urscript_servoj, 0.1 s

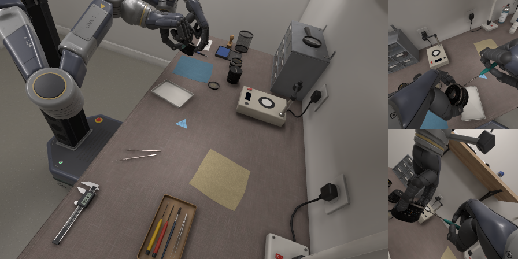R joints 23 70 -76 118 8 -83 55, 517 2 260, 61 4 -79, 74 34 58, 0, tips 18 35 107, 19 54 108, 7 45 64, -10 43 57, -22 42 52. L joints 35 68 -51 100 63 -101 56, 496 107 219, -23 -36 -91, -97 0 25, 55, tips 15 -13 124, 24 -83 125, 6 -84 125, -10 -43 55, -22 -42 51. Torso joints 535. Camera 685 -605 596, -8 65 -75, 94 30 16
servoj([0.4038, 1.2197, -1.3231, 2.0629, 0.1462, -1.4508, 0.9537]) # right
rq_move(255) # right
set_thumb([0.018, 0.035, 0.107]) # right
set_index([0.019, 0.054, 0.108]) # right
set_middle([0.007, 0.045, 0.064]) # right
set_ring([-0.010, 0.043, 0.057]) # right
set_little([-0.022, 0.042, 0.052]) # right
servoj([0.6056, 1.1929, -0.8858, 1.7386, 1.0929, -1.7635, 0.9710]) # left
rq_move(110) # left
set_thumb([0.015, -0.013, 0.124]) # left
set_index([0.024, -0.083, 0.125]) # left
set_middle([0.006, -0.084, 0.125]) # left
set_ring([-0.010, -0.043, 0.055]) # left
set_little([-0.022, -0.042, 0.051]) # left
set_torso([0.535])

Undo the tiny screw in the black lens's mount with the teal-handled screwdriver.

servoj([0.3115, 1.2761, -1.1973, 1.9760, 0.3490, -1.6053, 0.9191]) # right
set_thumb([0.018, 0.040, 0.105]) # right
set_index([0.020, 0.048, 0.105]) # right
servoj([0.6051, 1.1946, -0.8843, 1.7397, 1.0941, -1.7650, 0.9727]) # left
rq_move(150) # left
set_thumb([0.019, -0.056, 0.111]) # left
set_index([0.022, -0.062, 0.122]) # left
set_middle([0.006, -0.063, 0.120]) # left
set_ring([-0.010, -0.044, 0.055]) # left
set_little([-0.021, -0.042, 0.051]) # left
